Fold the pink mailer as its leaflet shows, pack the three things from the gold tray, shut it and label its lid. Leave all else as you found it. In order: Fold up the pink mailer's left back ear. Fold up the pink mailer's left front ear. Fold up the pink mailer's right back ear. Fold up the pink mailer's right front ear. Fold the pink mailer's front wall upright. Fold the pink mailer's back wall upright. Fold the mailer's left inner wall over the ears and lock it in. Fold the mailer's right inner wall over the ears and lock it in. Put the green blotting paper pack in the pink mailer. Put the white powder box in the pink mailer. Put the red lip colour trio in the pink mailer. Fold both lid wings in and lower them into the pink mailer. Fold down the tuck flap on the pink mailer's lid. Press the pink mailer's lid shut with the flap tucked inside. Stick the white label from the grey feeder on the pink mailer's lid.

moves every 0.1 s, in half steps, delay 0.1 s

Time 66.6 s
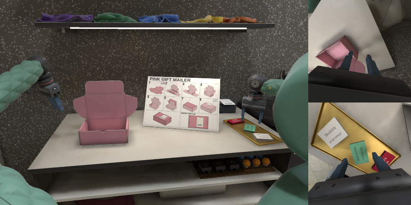C519 R629620501500600500411500546070e721580415 L386587469519596519423502563040e386562335

R500546500500498500497
R498530499
R500514497
hold
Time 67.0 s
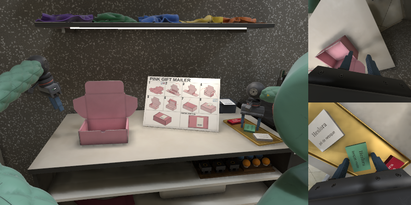C519 R629628502500600500411500546067e721582415 L386587469519596519423502563040e386562335

hold
R497496498500500500496
hold
R498496499500500500496
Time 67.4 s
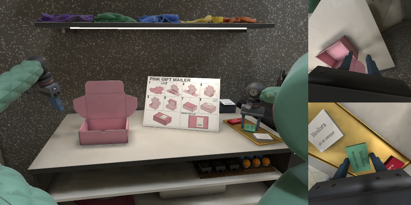C519 R628628502500600499411500546063e721582415 L386587469519596519423502563040e386562335

hold
R500494497500500500496
hold
R500496497502500501496
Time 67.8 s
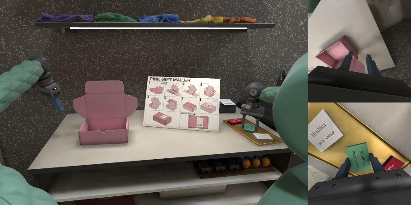C519 R628628502500600499411500546055e721582415 L386587469519596519423502563040e386562335

hold
R500496497501500498496
hold
R500496497500500500500
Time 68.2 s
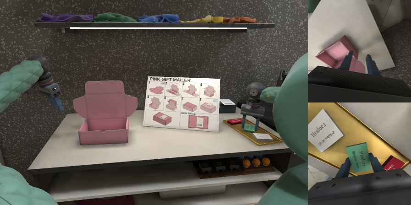C519 R629628502500600500411500546054e721582415 L386587469519596519423502563040e386562335

hold
hold
R497468498
R494442495
